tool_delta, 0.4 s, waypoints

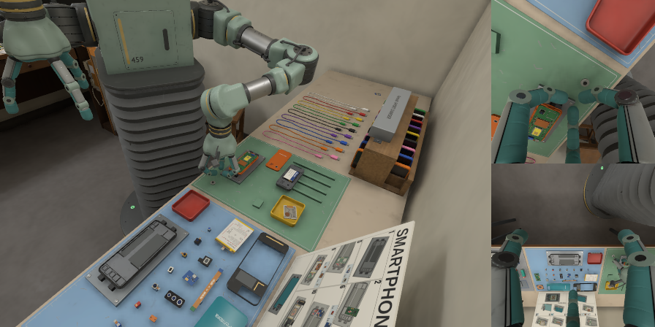R -352 270 484, 0 100 0, 89 0 45, 142, tips 0 -82 147, 71 41 147, -71 41 147. L -43 549 591, 0 100 1, -89 0 -45, 18, tips 0 17 133, 15 -8 132, -15 -9 133. Base. Camera 584, 4 65 76, 100 -6 0

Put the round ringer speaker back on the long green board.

R500500500500500500500 L501525514500500501499t500500500i500500500m500500500 B500500500
